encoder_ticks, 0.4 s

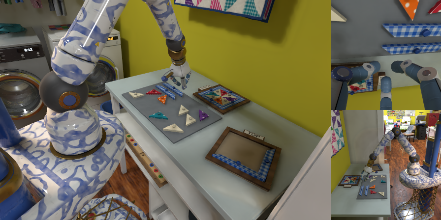R joints 22 30 16 111 -9 15 -45, 593 -66 88, 43 2 -90, 66 67 33, 21, tips 0 -19 147, 16 9 147, -16 9 147. Torso joints 505. Base. Camera -168 -445 520, 70 43 -57, 55 -83 4
2303,2392,2229,3309,1944,2223,1542,21,0,-19,147,16,9,147,-16,9,147,505,0,0,2048

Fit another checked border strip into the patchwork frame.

2135,2584,2173,2935,1940,2632,1651,21,0,-19,147,16,9,147,-16,9,147,505,0,0,2048
